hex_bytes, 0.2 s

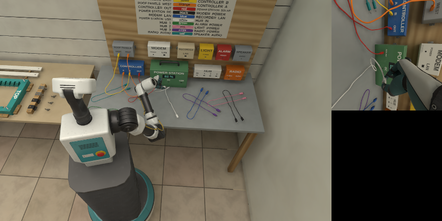R -9 1196 1116, 68 71 19, -38 12 92, 4, tips 13 33 125, 15 60 126, 7 45 63, -10 43 56, -22 42 51. Base. Camera 2168, 1 80 60, 100 -1 0

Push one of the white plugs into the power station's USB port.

8058107F97EE7EC7E4FFF7FC7BD80F7FA845821800800800800800800800800800800800800
